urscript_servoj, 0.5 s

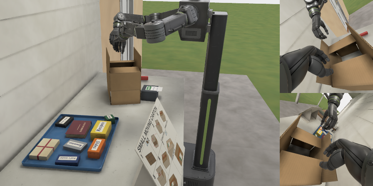R joints 70 17 -68 69 98 -69 -49, 558 31 362, -2 9 -100, -5 100 9, 24, tips 13 21 105, 17 57 105, 3 58 105, -10 58 102, -23 60 92. L joints 64 71 -74 123 71 -45 10, 469 197 361, 8 -7 -99, -72 69 -10, 24, tips 13 -21 105, 18 -57 106, 3 -57 106, -10 -58 102, -23 -60 92. Torso joints 894. Base. Camera -70 1667 746, 25 -88 -40, -96 -27 1
servoj([1.2281, 0.2989, -1.1833, 1.2127, 1.7068, -1.2052, -0.8591]) # right
rq_move(178) # right
set_thumb([0.013, 0.021, 0.105]) # right
set_index([0.017, 0.057, 0.105]) # right
set_middle([0.003, 0.058, 0.105]) # right
set_ring([-0.010, 0.058, 0.102]) # right
set_little([-0.023, 0.060, 0.092]) # right
servoj([1.1192, 1.2459, -1.2881, 2.1523, 1.2445, -0.7820, 0.1766]) # left
rq_move(179) # left
set_thumb([0.013, -0.021, 0.105]) # left
set_index([0.018, -0.057, 0.106]) # left
set_middle([0.003, -0.057, 0.106]) # left
set_ring([-0.010, -0.058, 0.102]) # left
set_little([-0.023, -0.060, 0.092]) # left
set_torso([0.894])
set_base([0.000, 0.000, 0.0000])

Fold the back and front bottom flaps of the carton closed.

servoj([1.1563, 0.2782, -1.1814, 1.1346, 1.7059, -1.1813, -1.0058]) # right
set_thumb([0.013, 0.022, 0.104]) # right
set_middle([0.004, 0.058, 0.105]) # right
set_ring([-0.011, 0.058, 0.102]) # right
servoj([1.0357, 1.1964, -1.3249, 2.0981, 1.1123, -0.7088, 0.2330]) # left
rq_move(181) # left
set_middle([0.003, -0.058, 0.105]) # left
set_ring([-0.010, -0.059, 0.102]) # left
set_little([-0.023, -0.061, 0.092]) # left
set_base([0.000, 0.000, -0.0003])
